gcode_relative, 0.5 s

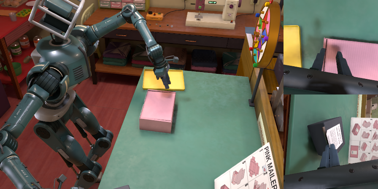R 395 -627 955, 73 40 -55, 48 27 83, 0. L 561 99 1002, 34 2 -94, -11 -99 -6, 30. Base. Camera 658 -1124 1848, -15 78 -60, 98 19 -1

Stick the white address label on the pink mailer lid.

T2 G91 G1 X-0.2 Y0.0 Z-0.2 A-1.8 B0.0 C5.4 S29.9
